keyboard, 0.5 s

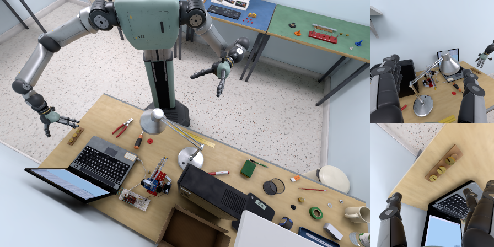R -748 961 464, 14 94 -32, 91 1 40, 126, tips 0 -76 145, 23 103 129, 0 74 147, -23 103 129. L 111 579 527, -67 7 -74, -73 14 67, 126, tips 0 76 145, 23 -74 147, 0 -74 147, -23 -74 147. Base. Camera 1073, 2 88 48, 100 -3 0

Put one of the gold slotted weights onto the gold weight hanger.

R> a1 f3 w3 e1
